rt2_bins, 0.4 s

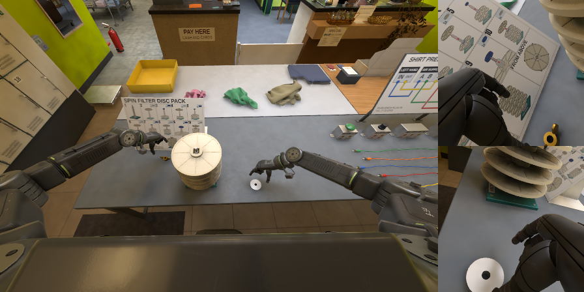R 392 -200 65, -32 16 -93, 43 90 1, 51, tips 12 -4 105, 12 82 105, 5 36 63, -8 34 55, -18 33 50. L 535 288 130, -1 0 -100, -82 57 1, 51, tips 13 4 104, 12 -83 105, 5 -37 62, -8 -34 55, -18 -33 50. Base. Head -1 56. Camera 125 -1 741, 56 -1 -83, -2 -100 0

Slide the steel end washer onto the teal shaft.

0 128 128 127 127 128 128 94 128 128 128 128 128 128 128 128 128 128 128 128 128 128 128 128 128 128 128 128 128 94 128 128 128 128 128 128 128 128 128 128 128 128 128 128 128 128 128 128 128 128
